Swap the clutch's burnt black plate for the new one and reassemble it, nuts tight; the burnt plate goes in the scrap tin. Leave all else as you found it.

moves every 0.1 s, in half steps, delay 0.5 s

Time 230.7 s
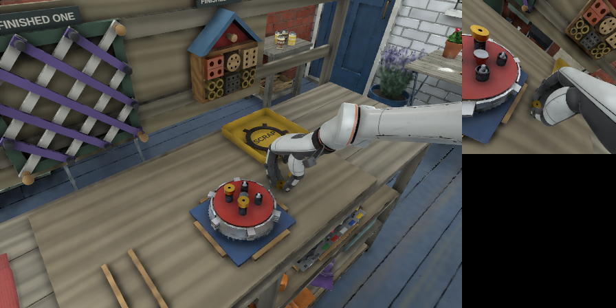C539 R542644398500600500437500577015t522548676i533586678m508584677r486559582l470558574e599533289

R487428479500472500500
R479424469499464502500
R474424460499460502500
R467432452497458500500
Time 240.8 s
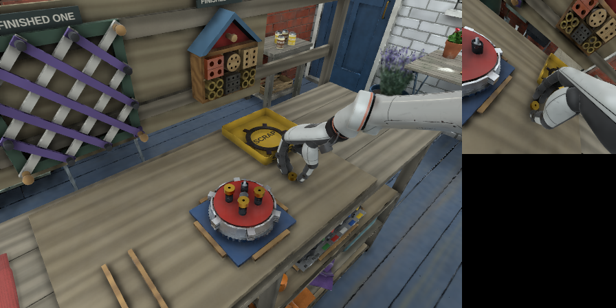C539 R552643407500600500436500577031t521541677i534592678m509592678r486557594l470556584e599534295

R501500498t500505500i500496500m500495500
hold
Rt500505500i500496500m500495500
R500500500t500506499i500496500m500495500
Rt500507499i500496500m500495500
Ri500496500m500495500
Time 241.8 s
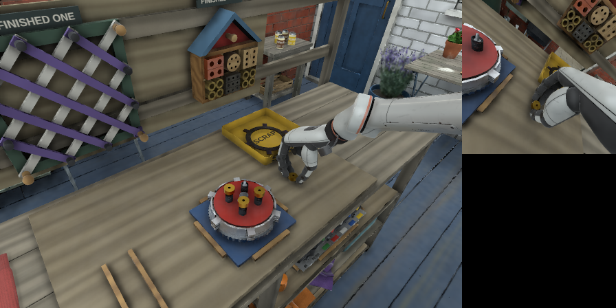C539 R552644407500600500436500577020t521544677i534586678m509585678r486557594l470556584e599534295

Rr500500496l501501496
Rt501520494i499490497m500491496r500500496l501501496
Rr500500496
Rm500490496r500501496l500501497
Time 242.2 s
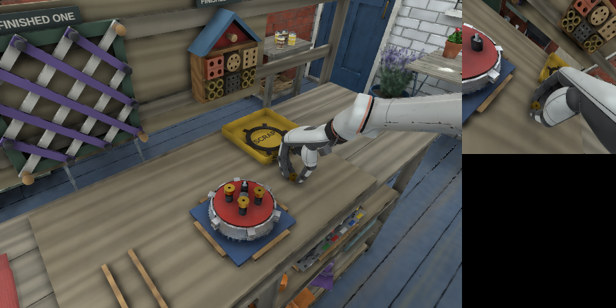C539 R552644407500600500436500577017t522545677i534585678m509583678r486557592l470556583e599534295

Rt501519494r500501496l500501497
hold
Rr499501496l500501497
R501492498
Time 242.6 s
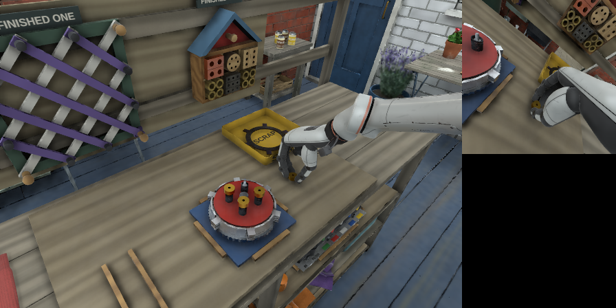C539 R552644407500600500436500577015t522547676i534585678m509583678r486557587l470557578e599534295

R501482498
R498466499500498500500r500502499l500501499
R497454495500494500500
R488442490500486500500
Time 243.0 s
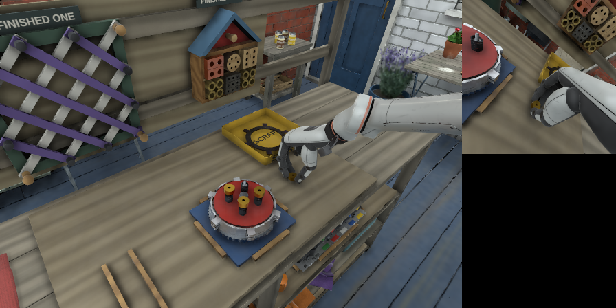C539 R552644408500600500437500577015t522547676i534585678m509583678r486558582l470558574e599534295

R477432481500478500500t500519494r499502499
R462426471500472500500
R453428463500468500500
R445434460499464502500
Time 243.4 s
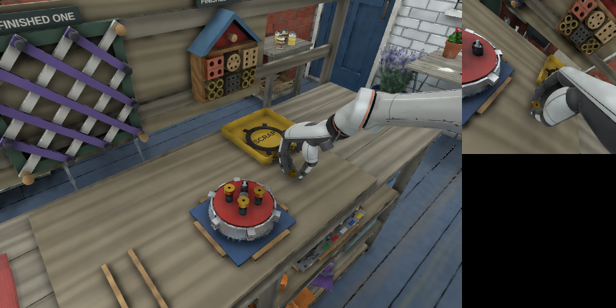C539 R552639407500600500436500577015t522547676i534585678m509583678r486559580l469560573e599534294

R439442455497462500500
R436458452497464500500
R433478449499464502500
R431492448499466502500
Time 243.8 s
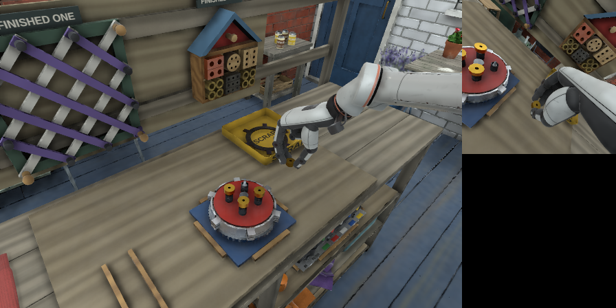C539 R546624403500600501423499564015t521547676i534585678m509583678r485561580l469560572e600533289

R436500452497472500500
R442504457496478502500
R451508462497484503500
R462508471500488503500
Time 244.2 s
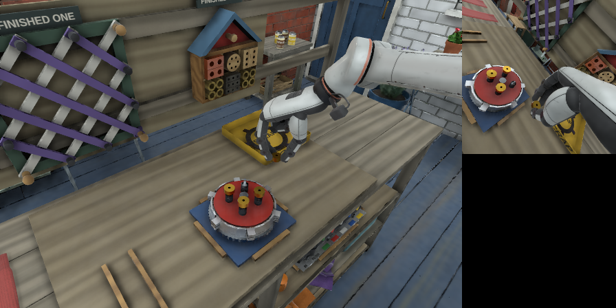C539 R530613392501600501407500538015t521547676i534584678m509583678r485561580l469560572e599533288

R474512478
R485516487
R494514492499500502500
R498510496
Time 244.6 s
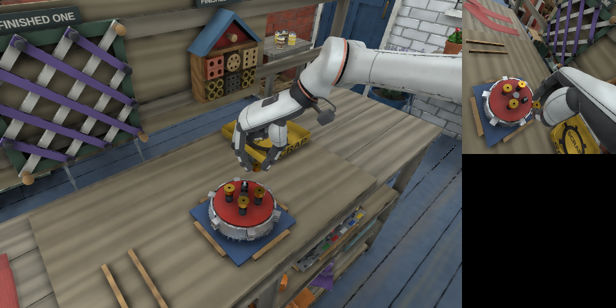C539 R517614382501600500402501521015t521547676i534584678m509583678r485561580l469560572e597533290

hold
hold
hold
R503500500
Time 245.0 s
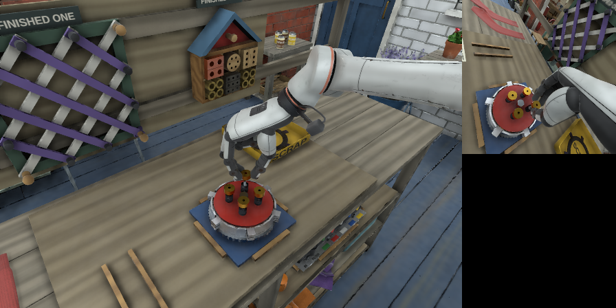C539 R513617379500600500402500518015t521547676i534584678m509583678r485561580l469560572e596533290

R503504500
R501504498
R501504498
hold
R503502500
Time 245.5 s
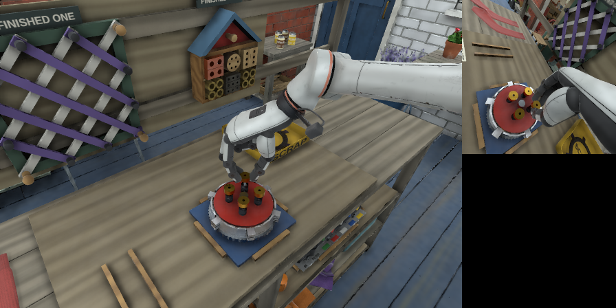C539 R513618379500600500402500518015t521547676i534584678m509583678r485561580l469560572e596533290

hold
R501502498
R501502498
R501502498
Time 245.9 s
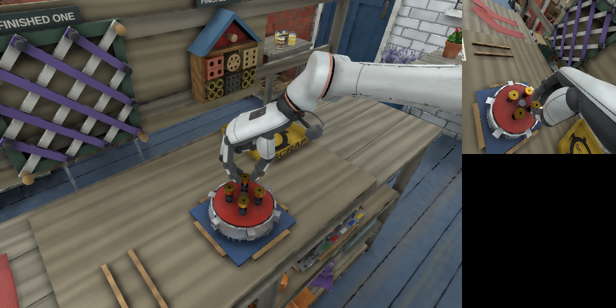C539 R513619379500600500402500518015t521547676i534584678m509583678r485561580l469560572e596533290

R500504500
R500506500
R501506498
R501498498
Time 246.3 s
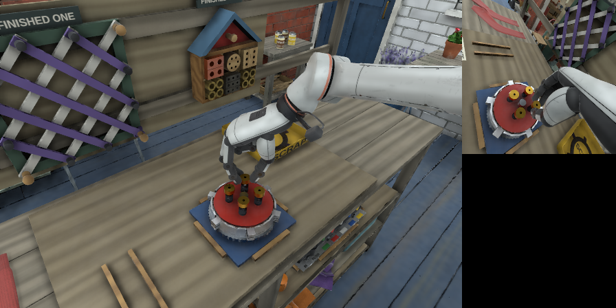C539 R513620379500600500402500518015t521547676i534584678m509583678r485561580l469560572e596533290

hold
hold
hold
hold
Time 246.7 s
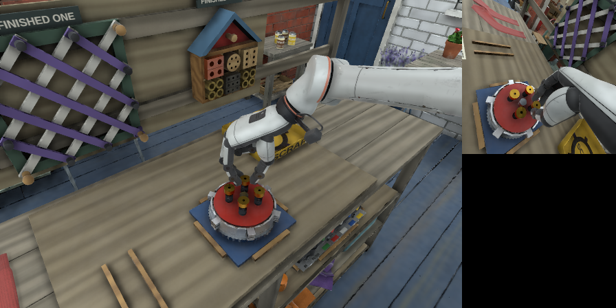C539 R513621379500600500402500518015t521547676i534584678m509582678r485561580l469560572e596534291

hold
R501500498500516500500t502519494m499490495
R501500498500532500500
R501500498500544500500
R501502498500550500500
R503502497501550498500
R503502497501548498500
R501504498501546498500
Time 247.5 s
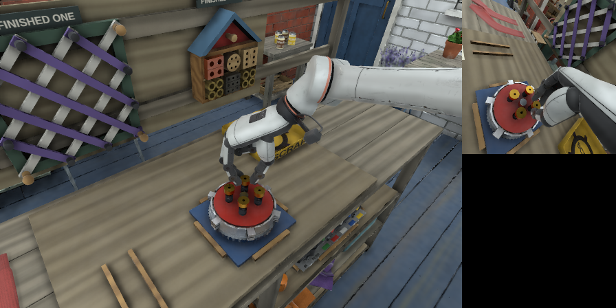C539 R513621379500600500404500526015t521547676i534584678m508582677r485561580l469560572e597533288

R503504497501544498500
R503504497501542498500
R501504498501544498500
R501504498501548498500
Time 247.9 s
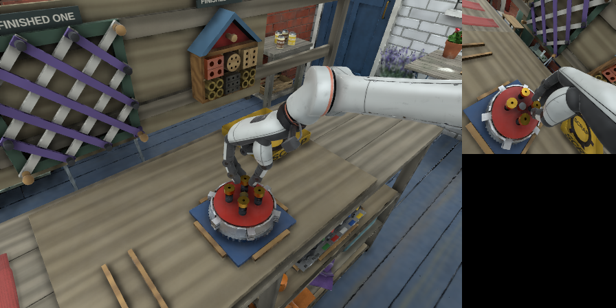C539 R513621379500600499419500559015t521547676i534584678m508582677r485561580l469560572e601532281

R501504498501550498500
R501504498500552497500
R501502498500558497500
R500504497500564497500
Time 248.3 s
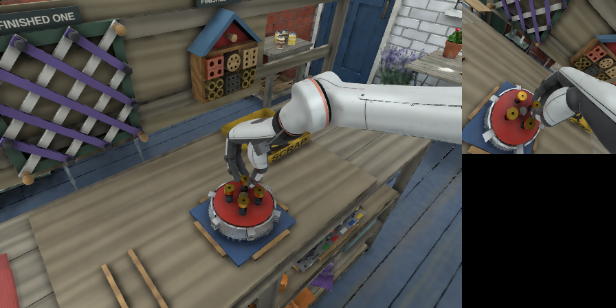C539 R513621379499600499443500582015t521547676i534584678m508582677r485561580l469560572e602532279

R500504497501556498500
R501502498500544497500
R501504498500530497500
R500504500500518497500
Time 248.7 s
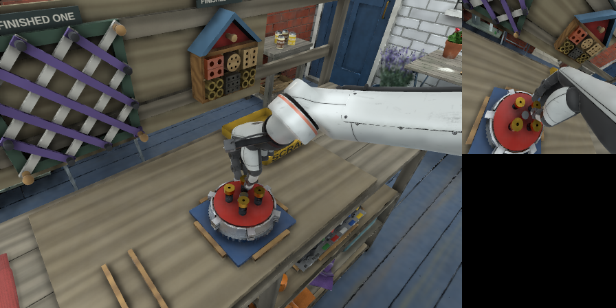C539 R513621379499600500478500597015t521547676i534584678m508582677r485561580l469560572e600532281

R501502498
hold
hold
Rt502514496i498493498m500493497
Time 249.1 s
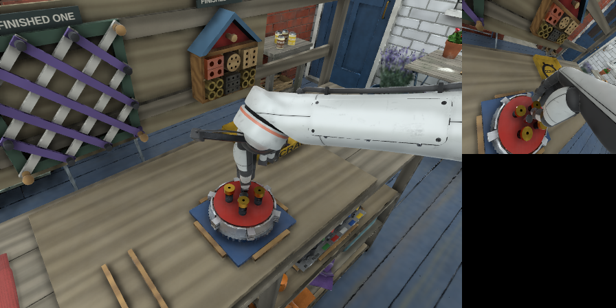C539 R513621379499600500516500599015t521547676i534584678m508582677r485561580l469560572e594533285

R501500498t500505499i499498499m500497499
Rt500499500i500501500m500501500
R501498498t500499500i500501500m500501500
R501490498t500498500i500501500m500501500
R503480500t500498500i500502500m500502500
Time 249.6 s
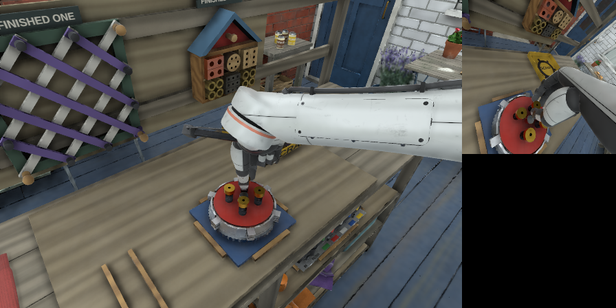C539 R513621378500600501521499598016t521546676i534585678m508583678r485561580l469560572e592533286

R503470500t500495500i500505500m500506500r500499502l500499502
R501468498t501497500i500505500m500507500r500500505l500500504
R500476500m501505500r500498505l501498505
R502484501r501495506l502497508
R503490500r500497506l502496505
Ri499500500r500498505l500500504
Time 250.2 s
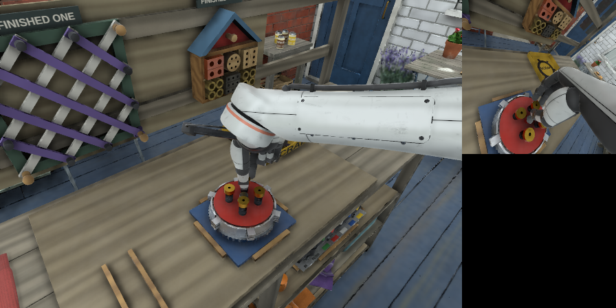C539 R513618378500600500521500598021t521544676i534587678m508586678r485561580l469560572e593533285

Rl500500503
Rr500500503
hold
Rr500501502l501499501
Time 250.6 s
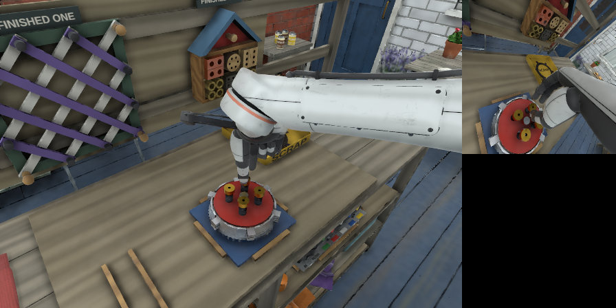C539 R513614378500600500521500598029t521541676i534592678m509592678r486557587l469557580e593533285

Ri500501500r500501502
Rt500494501i500509502m499495497
Rt499477503i497527504m498478480
Rt500461502i494540502m499468452
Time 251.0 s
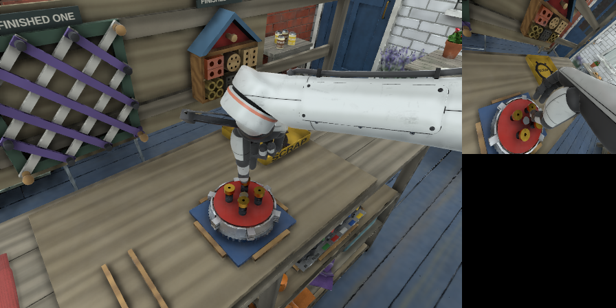C539 R513613378500600500521500598029t521541676i533592678m509592678r486556592l469556584e593533285

Rt501457499i490543496m501476444
Rt501465496i492529494m501494458
Ri494515496m501500479
hold
Rm500501494
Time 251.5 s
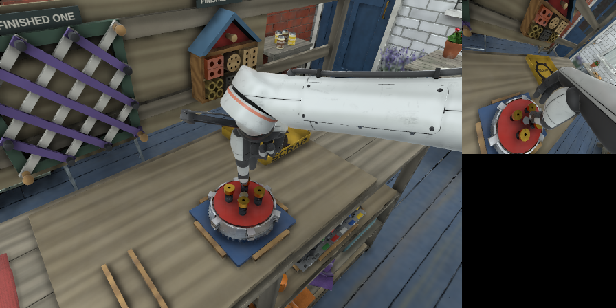C539 R513613378500600500521500598045t521527679i532611682m507576664r486557594l470555585e593533285

hold
hold
hold
R508498496500488500500t500509501i500488502
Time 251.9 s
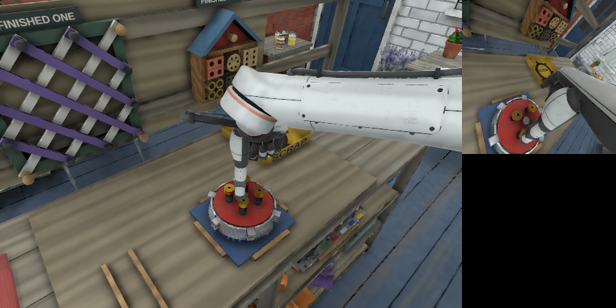C539 R513613378500600500521500598097t522486676i523648676m508561612r486557594l470555585e593533285

R515498494500472500500t500515501i500483502
R521498494500460500500t500515501i500484501
R522498492499450502500t500512500i500488500
R522498492499444502500t500506500i500495500
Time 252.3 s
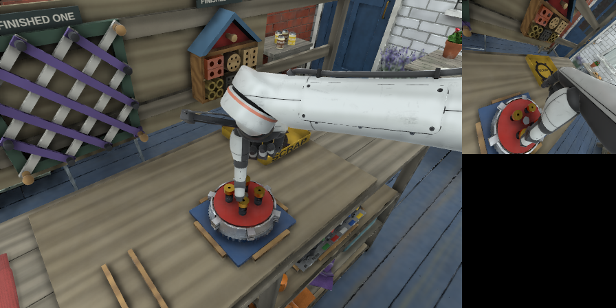C539 R513613378500600500521500598100t522484675i521649676m508562606r486557594l470555585e593533285

R522496492500442503500t500506500i500496500
R521498494500446503500t500505500i500496500m500500499r500500499
R519500493499450502500t500501500i500499500r499500500
R519502493499456502500t500501500r499500500
